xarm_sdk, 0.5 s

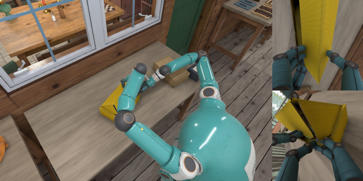R 528 -95 103, 46 70 -56, 43 -72 -54, 0, tips 0 -10 143, 12 4 146, -12 -3 142. L 571 -44 159, 34 1 -94, 94 -1 34, 55, tips 0 32 145, 12 -41 147, -12 -41 147. Base. Camera 204 521 1006, 29 -54 -79, -85 -52 4
right.set_servo_cartesian([528.3, -94.5, 102.7, -135.6, -39.0, -0.5])
right.set_gripper_position(0)
right.move_thumb(0.0, -10.3, 143.2)
right.move_index(11.5, 4.0, 146.0)
right.move_middle(-11.5, -2.6, 142.3)
left.set_servo_cartesian([571.1, -43.8, 159.3, 160.1, -0.5, 89.8])
left.set_gripper_position(373)
left.move_thumb(0.0, 31.7, 144.9)
left.move_index(11.5, -40.8, 146.8)
left.move_middle(-11.5, -40.7, 146.7)
base.move(0.0, 0.0, 0.0)

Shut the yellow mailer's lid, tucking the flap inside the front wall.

right.set_servo_cartesian([528.1, -94.6, 93.3, -135.3, -38.3, -0.8])
right.move_thumb(0.0, -10.7, 143.4)
right.move_index(11.5, 2.9, 146.1)
right.move_middle(-11.5, 9.5, 146.6)
left.set_servo_cartesian([577.3, -44.2, 155.6, 155.0, -0.4, 89.9])
left.set_gripper_position(244)
left.move_thumb(0.0, 26.3, 144.9)
left.move_index(11.5, -36.4, 146.8)
left.move_middle(-11.5, -36.2, 146.7)
base.move(0.0, 0.1, 0.0)
